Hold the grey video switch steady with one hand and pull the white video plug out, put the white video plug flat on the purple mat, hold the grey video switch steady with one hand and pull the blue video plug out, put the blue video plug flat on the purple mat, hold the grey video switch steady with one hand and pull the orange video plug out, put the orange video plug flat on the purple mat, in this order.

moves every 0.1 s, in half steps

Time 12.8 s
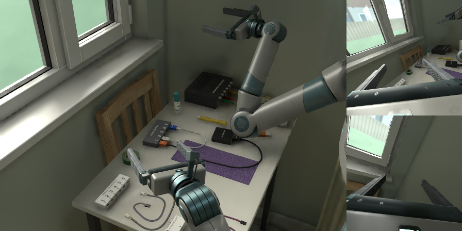C534 R536628608428507569565474571128e564696526 L483659447461515591592510538128e553700334

R503498501 L503498501
R494500497501496497500 L503500505499500498500
R480502492502490495500 L504504512497500495494
R452506482502478487500 L509510527493502490500
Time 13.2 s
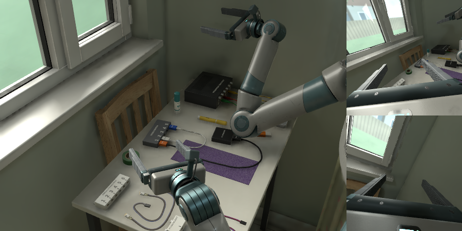C534 R534628608426508566562472573128e564696527 L483659448461517591592509538122e553700335

R424510472502466478496 L513518543488504481495
R402516463503458471500 L518526560483506475500
R395520458506452468500e493474542 L520532573477506469493
R394524454505450466500e494472544 L524536580473504467500
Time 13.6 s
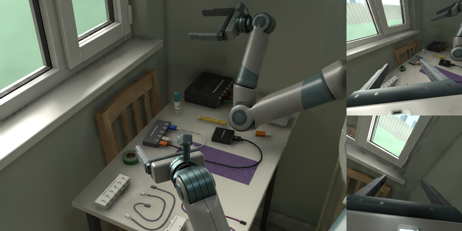C534 R517631601414520547537462585124e562692532 L486664458468532589594498534110e545697341

R400526451505448466496 L525536582472502465493
R408530449504450464500 L526534579471500466500
R416534447506450463500 L526534575469498467493
R424540445505450461500 L525532570465494471500
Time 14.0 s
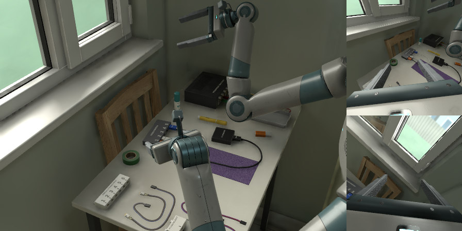C534 R500637593410539521502455589120e560686539 L490671472477552582592485536096e532692355

R435544444505450461496e506472560 L525530566465490476492
R447548442504452460500e539488601 L523526560463486481500
R460558442504454460500e564492627 L520524555464482483491
R472566442503456458500e569484627 L515522551464476487500
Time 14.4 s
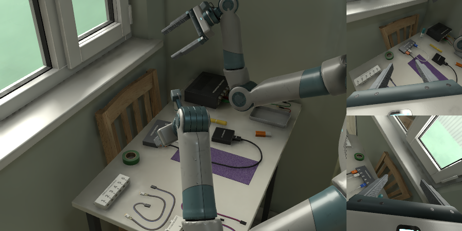C534 R490646583420560499466457584116e565683553 L493676482478571566586483547079e521684372

R481570442500456457495e557470608 L512520545465472494490
R492570441500456457500e544458592 L508518541469468501500e468452594
R502572443499456455500e535452579 L503516537471466506489e470444581
R509574443499456455500e527448565 L499518537476464510500e472440571
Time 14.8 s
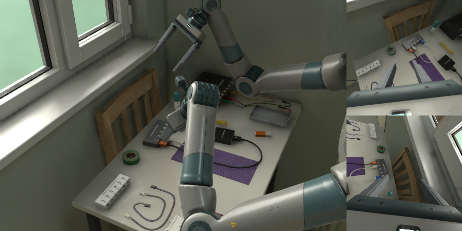C534 R488659573441579481436469571111e573676570 L494680490467582547575493565058e515676389

R513576443496456454493e516446552 L498520539481464515487e476442567
R518578439495458455500e509448538 L496524545490464519500e482448561
R522582434492460455495e500452525 L496530552497466524488e487454557
R520586426489462458500e491458514 L500540556505472527500e493464547
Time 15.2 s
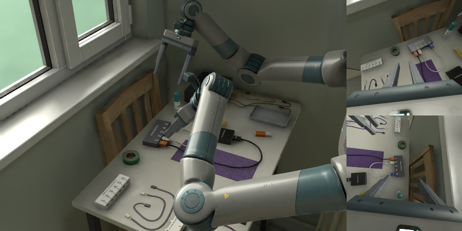C534 R491673563471590468415492552099e575667578 L493685499449580532560506580033e512666400

R516590419489464461495e483464502 L506548560514480527491e496476536
R502592418490470469500e481470494 L516556561519490524500e498484526
R488596416493476479494e479478491 L523560560521498518494e502498517
R470596430501484493500e485482492 L529560555521506514500e508520511
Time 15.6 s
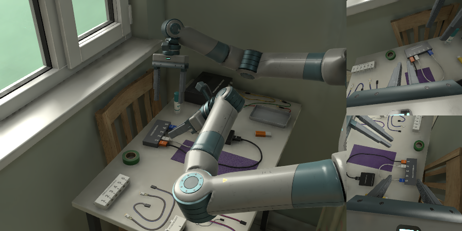C534 R491690549495592460408511537088e573662578 L496695509436568536553505585018e511662406

R458598450508492507500e492500493 L531554547519508510500
R455584474514496513500e494510489 L526540536515508508500
R462564488513498516500e496518488 L519528524511506503500
R475536495508500511500 L511514512
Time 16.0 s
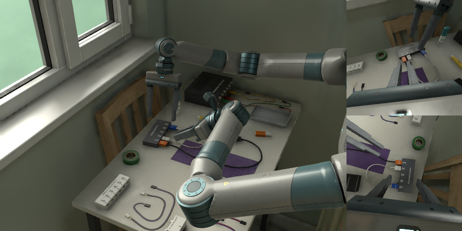C534 R483704545491594466406503534088e572663576 L500702516435562544556501583018e514668407

R487518498506502508497 L506506503503502501497
R496504497502502504497
L502498499
hold
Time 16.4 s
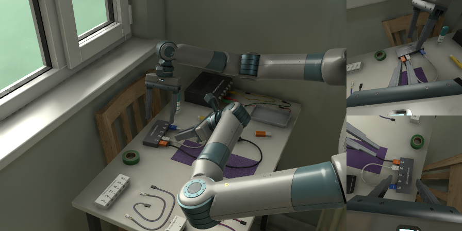C534 R482705545488594467406500535085e572664576 L500702516435562545557500582015e514669407

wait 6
R503496496 L503496496
R503494494
hold
R503496496
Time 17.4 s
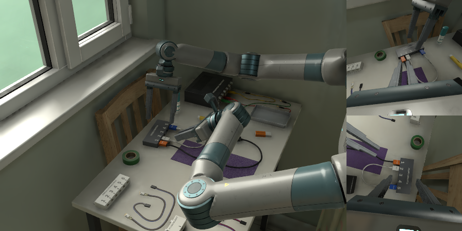C534 R483705544488594467406500535085e572664576 L500702516435562545557500582015e514669407

hold
hold
R497510495500498500496 L501498497
R494526489500498500488 L501500497
R491546482 L499502498
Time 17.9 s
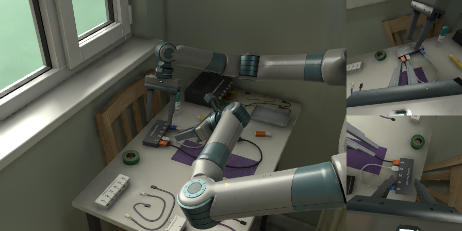C534 R482708544489594467406501534073e572665575 L500702516435562545557500582015e514669407

R489554479503498501500 L497504499
R490550481 L498504501
R494536485501498502500 L496506502
R498518492 L496508502
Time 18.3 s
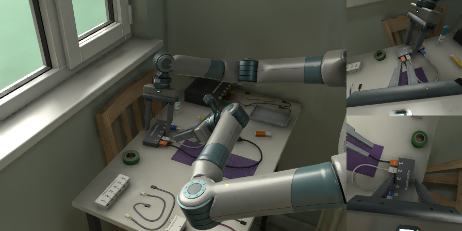C534 R480716541489594468406500533073e571668572 L499703517435562545557500582015e514670407

R502506495500500500460 L495508503
R501500497500500500460 L495510503
R503498496500500500460 L495510503
R501498497500500500490 L495512503
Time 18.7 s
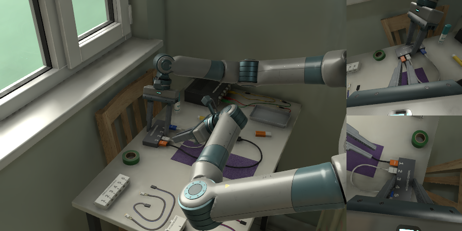C534 R480717541489594467406500533060e571669572 L498706517435562545557500582015e515671407

R501498497500500500490 L493510504
R503498496500502500490 L493510504
R503498494500506500500 L493510504500498500500
R506496490500512500500 L495510503
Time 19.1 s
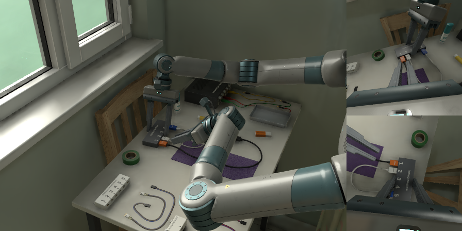C534 R480717541488594468406500535060e571669572 L497708518435562544556501583015e515672408

R509496486500516500500 L496510505
R513496482500522500500 L496508505
R514496479500526500500 L495508503
R514496479500526500500 L496506502
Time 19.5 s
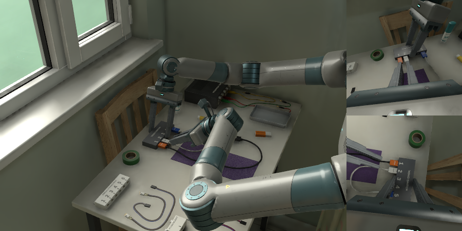C534 R482717538484594470412500547060e574672574 L495710520435562544556501583015e516673409

R511496483500524500500 L497504499
R507498487500518500500 L499502498
R506498490 L499500498e497496499
R503498494500506500500 Le498496501
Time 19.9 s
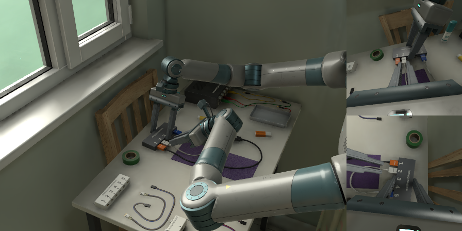C534 R483717536481594471417500555060e576674574 L495711520435562544556501583015e516673409

hold
L502498499
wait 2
L497502499
L494508501e498496501
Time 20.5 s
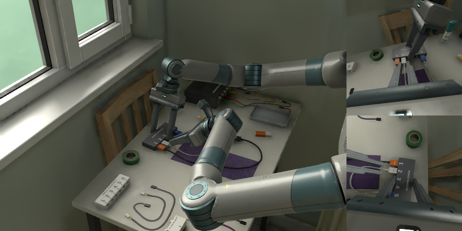C534 R483717536481594472417500556060e576674574 L495711520435562544556500583015e516673409

L491514505e497492504
L489518506e497490506
L489518506e498494505
L493514504e499496503
